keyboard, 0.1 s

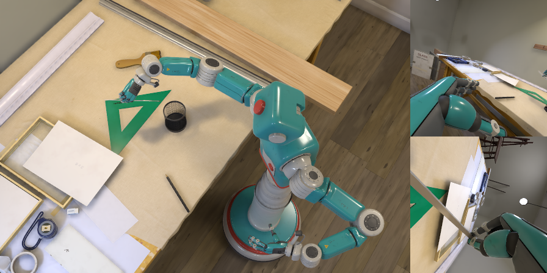R -282 1334 805, -73 68 5, -14 -7 -99, 0, tips 9 28 82, 13 34 83, 4 29 44, -6 27 39, -14 27 35. L 175 1383 356, -54 25 81, 84 11 53, 63, tips 10 8 81, 14 -69 82, 3 -70 83, -8 -70 80, -19 -69 68. Camera 1510, 0 90 44, 100 0 0

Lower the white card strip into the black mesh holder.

R> d4 r11 s4 i1 q3 j3
